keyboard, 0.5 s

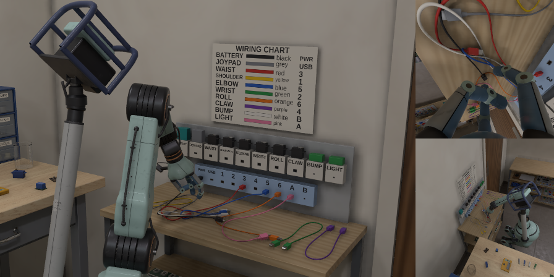R -45 564 1628, 37 91 19, 80 -42 42, 38, tips 0 28 103, 23 13 147, -23 13 146. Base. Camera 652, 0 22 98, 100 -1 0

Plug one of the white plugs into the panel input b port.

> a15 f1 s9 k1 q3 j1 x1
